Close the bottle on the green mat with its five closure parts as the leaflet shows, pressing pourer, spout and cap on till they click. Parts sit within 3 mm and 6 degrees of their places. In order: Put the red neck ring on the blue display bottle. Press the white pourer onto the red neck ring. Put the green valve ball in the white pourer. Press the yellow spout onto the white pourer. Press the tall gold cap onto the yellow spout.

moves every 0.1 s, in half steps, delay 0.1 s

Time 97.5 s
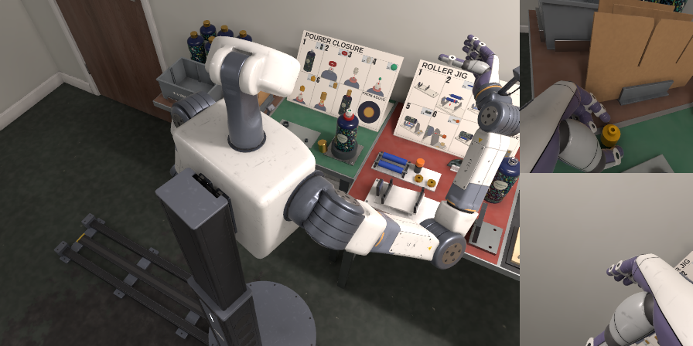C551 R610654470437487577577505564096t515488623i521606624m504606625r487607622l472604602e592725375 L484798560543567560581500442020t515478624i515428625m506457574r490460566l479461559e424756461

Lt500496500i500505500
Lt500496500i500505500
Lt500496500i500505500
Lt500499500i500501500
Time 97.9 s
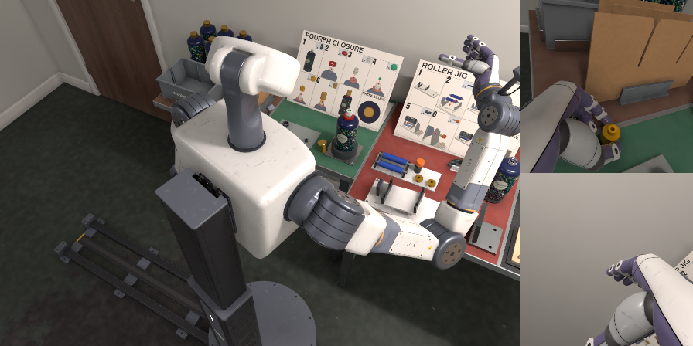C551 R610654470437487577577505564096t515488623i521606624m504606625r487607622l472604602e592725375 L484798560543567560581500442012t515472624i516434626m506457574r490460566l479461559e424756461

Lt500494498i500507498m500500499r500500499
Lt501488496i502512496m500500497r500500497l500500498
Lt501484495i502516495
L502496499m500500497r500500497l501500497
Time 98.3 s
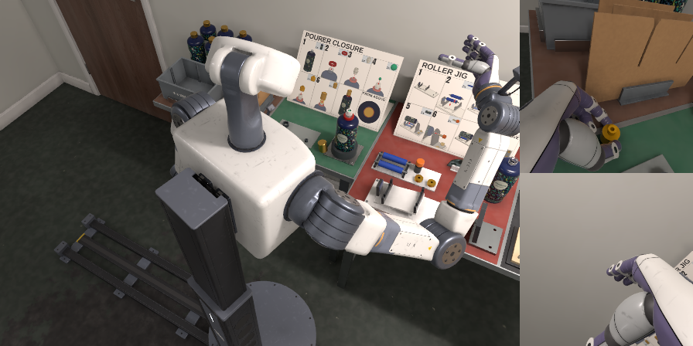C551 R610654470437487577577505564096t515488623i521606624m504606625r487607622l472604602e592725375 L484798560543567560581500442009t515471624i516436625m506457572r490460564l479461558e424756461

L509476495m500500497r500500497
L520452491500502500500m500500497l501499498
L541434479500508500500m500500497r500500497l500500498
L561426470500516500500e504500507
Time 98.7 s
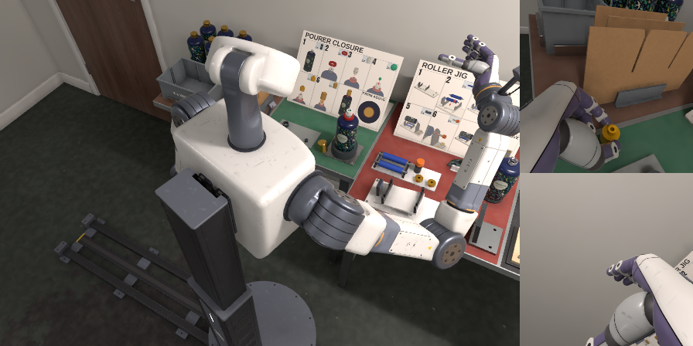C551 R610654470437487577577505564096t515488623i521606624m504606625r487607622l472604602e592725375 L487792559544567559581500441009t515471624i515437625m506456569r490460561l479460555e424756460

L576428460500522500500m500500497r500499497l500500498e508500510
L580430455500524500500e513500511
L580434451500522500500m500500497r500499497l500499498e522502506
L581436448500522500500e527504508
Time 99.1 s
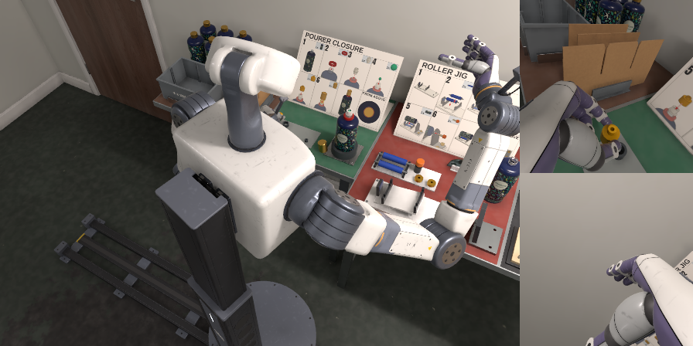C551 R610654470437487577577505564096t515488623i521606624m504606625r487607622l472604602e592725375 L501778551551568553572500430009t515471624i515437625m506456565r490459558l479460553e426756462

L582438445500522500500e532506508
L582438445500524500500m500499499r500499499l500499499e534506508
L581438444500524500500e537504509
L578440443500524500500e542502509
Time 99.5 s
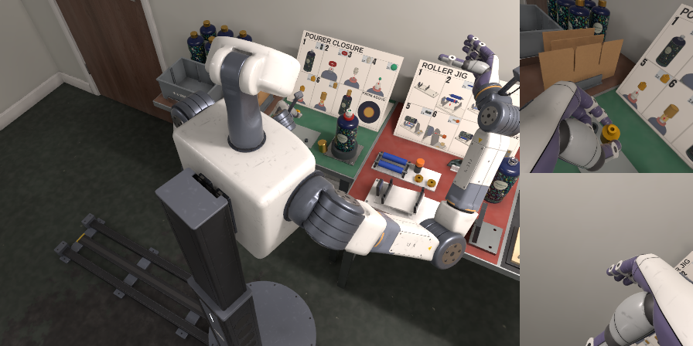C551 R610654470437487577577505564096t515488623i521606624m504606625r487607622l472604602e592725375 L518765540559568544560500420009t515471624i515437625m506456563r490459557l478459551e432757463

L577440441500522500500m500499499r499498499e547502510
L574440440500522500500e551502510
L577438441500522500500e554500515
L575440442499522498500e551490538
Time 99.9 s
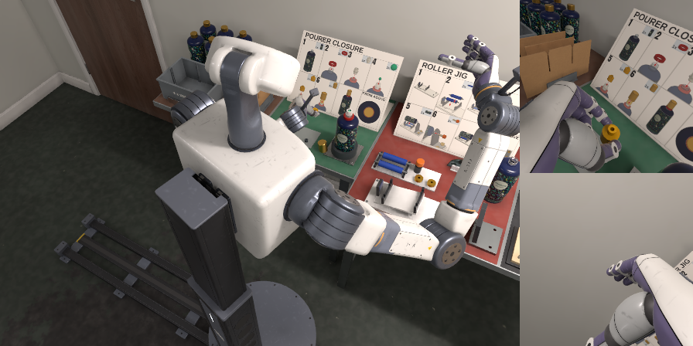C551 R610654470437487577577505564096t515488623i521606624m504606625r487607622l472604602e592725375 L533753528564568535548500412010t515471624i515437625m506455562r490457556l478459551e441757465

L572444448499522498500e551486542
L566454459500518500500e551488534
L558466472500514500500e549486530
L549478484500508500500e538482536
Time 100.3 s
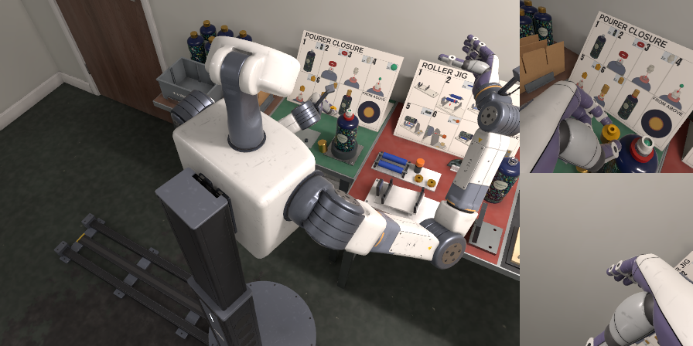C551 R610654470437487577577505564096t515488623i521606624m504606625r487607622l472604602e592725375 L547743518569568527536500407010t515471624i515437625m506455562r490457556l478459551e451755472

L529490495e520486528
hold
hold
hold
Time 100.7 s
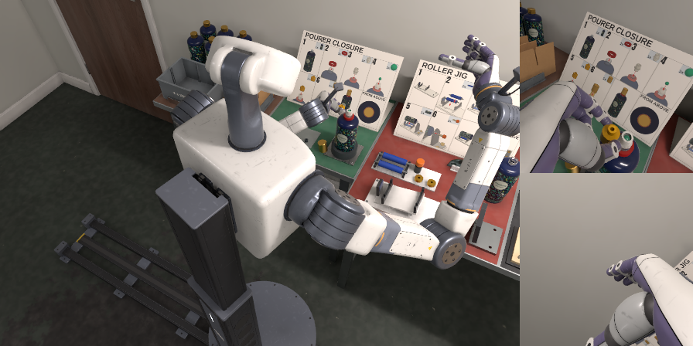C551 R610654470437487577577505564096t515488623i521606624m504606625r487607622l472604602e592725375 L552741517569568525534500406010t515471624i515437625m506455562r490457556l478459551e457753476

L500500500500502500500
hold
hold
L520500503513500507500
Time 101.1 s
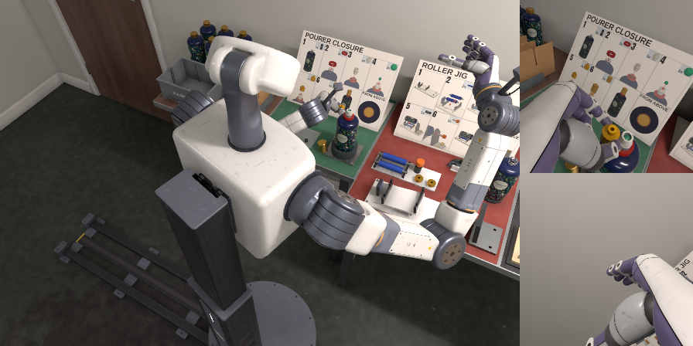C551 R610654470437487577577505564096t515488623i521606624m504606625r487607622l472604602e592725375 L552741517569568524533500406010t515471624i515437625m506455562r490457556l478459551e456753477

L539502504526500513500
L549508502534500516500
L543514503532500512500e523486521
L527516503522500506500e510488522
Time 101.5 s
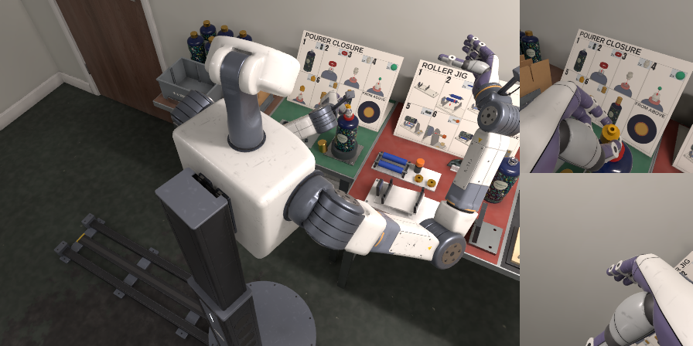C551 R610654470437487577577505564096t515488623i521606624m504606625r487607622l472604602e592725375 L559742518564568535532518407010t515471624i515437625m506455562r490457556l478459551e461752478

L510512506
L499508507499500498500
L498504508494500497500
L498502508484500495500e498496513
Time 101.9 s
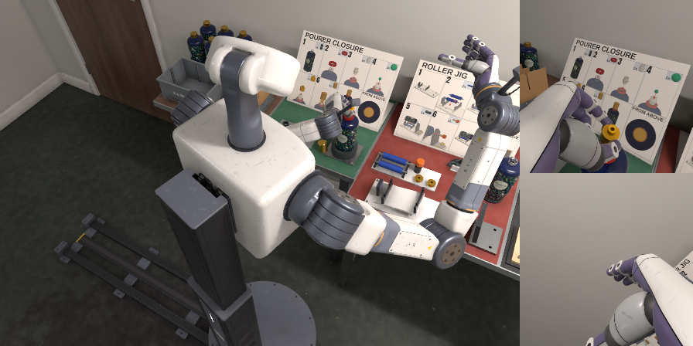C551 R610654470437487577577505564096t515488623i521606624m504606625r487607622l472604602e592725375 L561744519563567540532524408010t515471624i515437625m506455562r490457556l478459551e462750480

L497504506475500491500
L498508508472500491500
L498510505475500491500
L499506503484500495500
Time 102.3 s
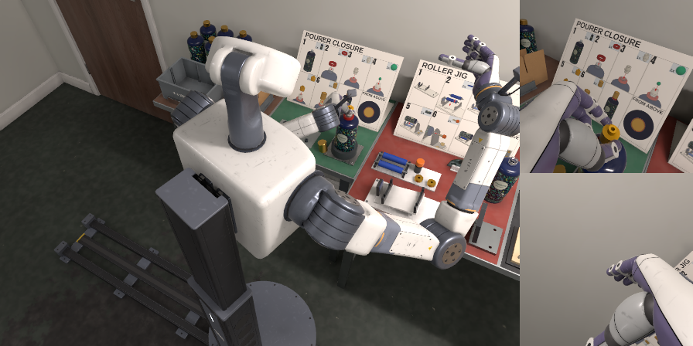C551 R610654470437487577577505564096t515488623i521606624m504606625r487607622l472604602e592725375 L561746520567569529533508406010t515471624i515437625m506455562r490457556l478459551e461750481

Le499498503
hold
hold
hold
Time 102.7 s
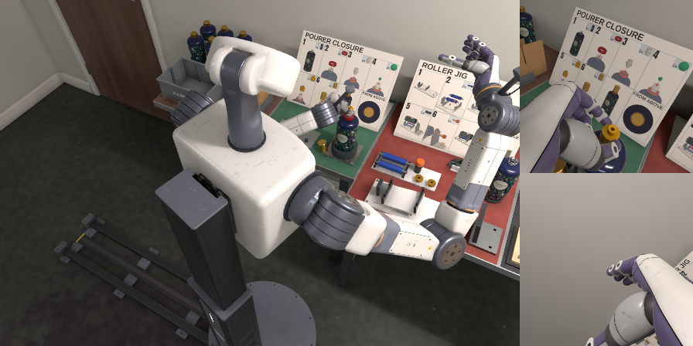C551 R610654470437487577577505564096t515488623i521606624m504606625r487607622l472604602e592725375 L561746520568569525533502406010t515471624i515437625m506455562r490457556l478459551e461750481

hold
hold
hold
hold
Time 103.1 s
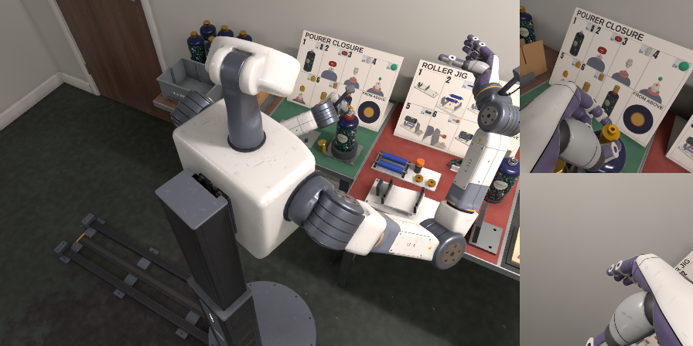C551 R610654470437487577577505564096t515488623i521606624m504606625r487607622l472604602e592725375 L561746520568569526533503406010t515471624i515437625m506455562r490457556l478459551e461750481

hold
hold
hold
hold
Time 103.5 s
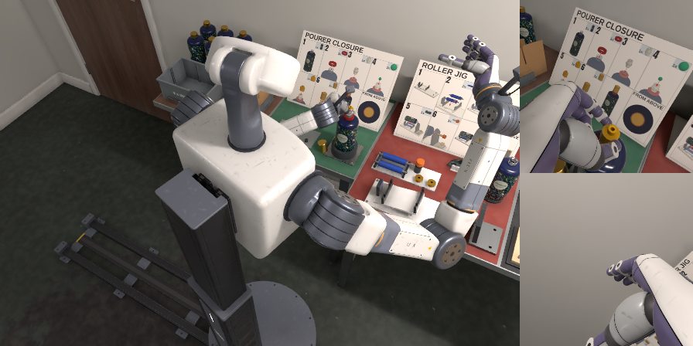C551 R610654470437487577577505564096t515488623i521606624m504606625r487607622l472604602e592725375 L561746520568569526533503406010t515471624i515437625m506455562r490457556l478459551e461750481

hold
hold
L500506500t501484496i503516495
L500510500t500488497i502512496
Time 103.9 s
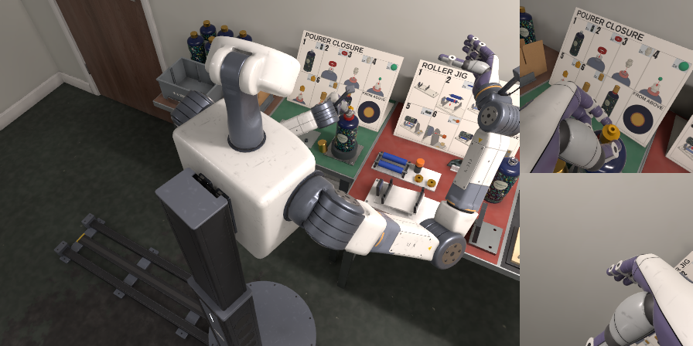C551 R610654470437487577577505564096t515488623i521606624m504606625r487607622l472604602e592725375 L561746520568569526533503406010t515471624i515437625m506455562r490457556l478459551e461750481

L500510500t500496499i500504499
Lt500501500i499499500
Lt500503500i500497500
Lt500503500i500497500
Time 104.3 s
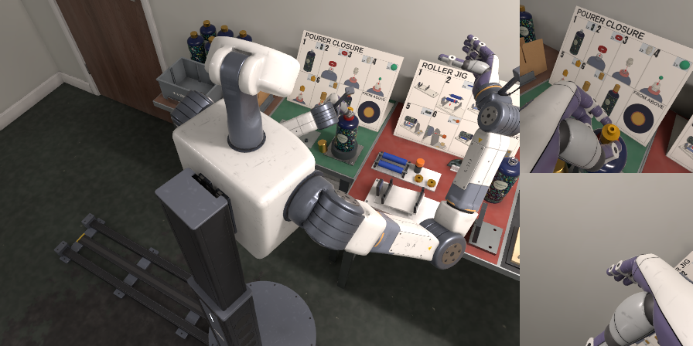C551 R610654469437487577577505564096t515488623i521606624m504606625r487607622l472604602e592725375 L560747520568569526533503406012t515472624i515435625m506455562r490457556l478459551e461750481

hold
Li500498500m500501502r500501501l500501501
Lm500501505r500501502l500501504
Lm500501506r500502506l500501503
L499490498t500501500i500499500m500500506r500501504l501501506
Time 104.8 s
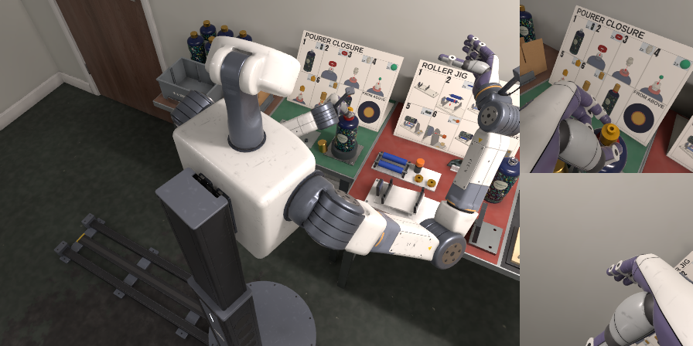C551 R610654470437487577577505564096t515488623i521606624m504606625r487607622l472604602e592725375 L561748520568569526533503406016t515474624i515432625m506456564r490458557l478459552e461750481

L496478497t500496500i500504500m500501508r500502508l501501506
L496470497i500505499m500500505r500501505l501501504
L499472498i500504500m500500504
L500482500t501495499i501505499m500500501
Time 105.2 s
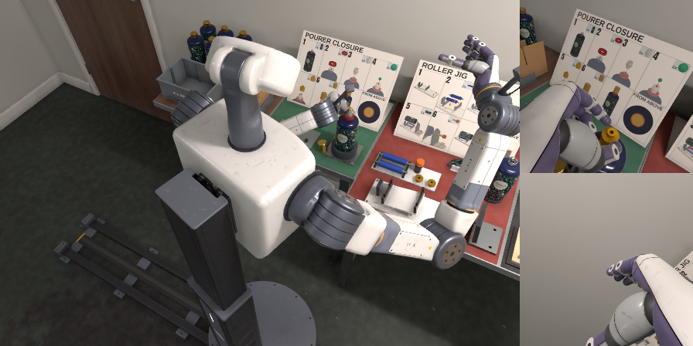C551 R610654470437487577577505564096t515488623i521606624m504606625r487607622l472604602e592725375 L560744520568569526533503406011t515472624i515434625m507457573r490460565l478461559e462750481

Lt500501500i500499500r500500501
Lt500495499i500505499m500500499r500500499
Lt500498501i500502501m499500500r500500501
Li500502501
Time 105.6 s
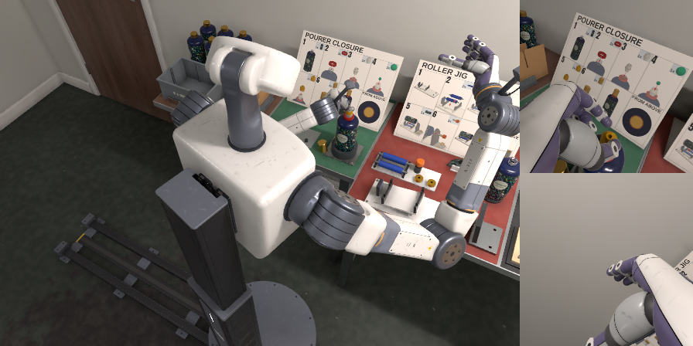C551 R610654470437487577577505564096t515488623i521606624m504606625r487607622l472604602e592725375 L560742520568569526533503406008t515469624i516437625m507457574r490460566l479461559e463750482

Lt500498501i500502501m500500501r500500501
Lt500496500i500505500
Lt500497499i500503499
Lt500491497i501509497m500500498r500500498l500500499
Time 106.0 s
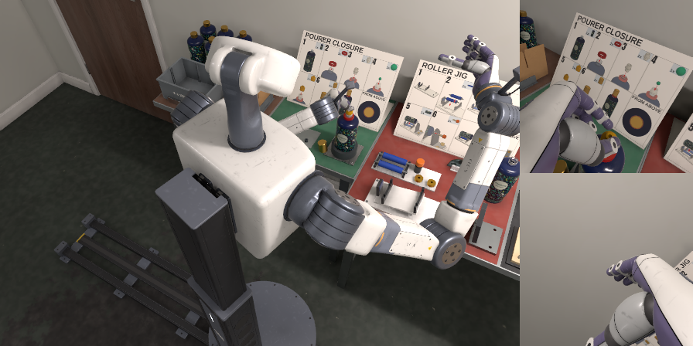C551 R610654470437487577577505564096t515488623i521606624m504606625r487607622l472604602e592725375 L560742520568569526533503406002t515466625i516441626m506457574r490460566l479461559e463750482

L500502500t500497499i501503499m500500499r500500499l501500500
L500510500t500493498i501508498m500500498r500499498l500500499
L500520500t501489496i502511496m500500497r500500497l501500497
L500524500t501487496i502513495r500500497e488502500
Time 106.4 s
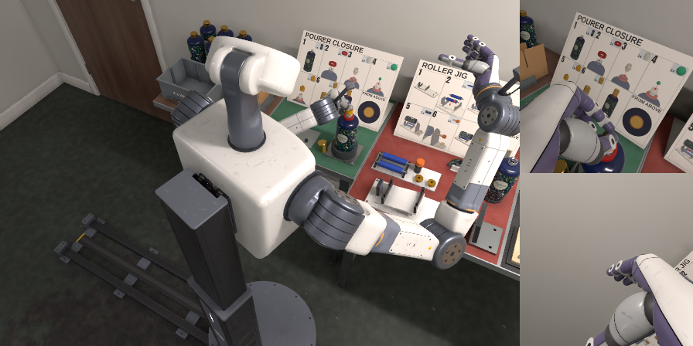C551 R610654470437487577577505564096t515488623i521606624m504606625r487607622l472604602e592725375 L560742520568569526533503406000t515460623i517447624m506457573r490460565l479461559e462750481

L500528500t501490497i502510496m500500497r500500497l501499497e488502500
L502530499t500489496i502511495m500500497r500500497l501499498e493504499
Lm500500497l500499498e495504496
Lm500500497r500499497l500500498
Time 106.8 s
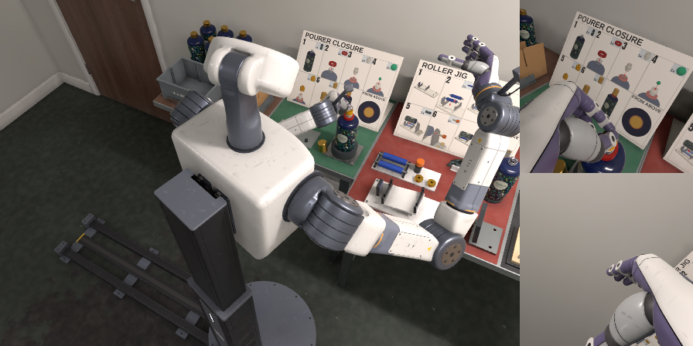C551 R610654469437487577577505564096t515488623i521606624m504606625r487607622l472604602e592725374 L560744520569567527533503406000t518458623i518448624m506456569r490460561l479460555e461750481

Lm500500497l500500498
Lm500500497r500499497l500499498
L503520501
L503512501m500499498r500499498l500499499
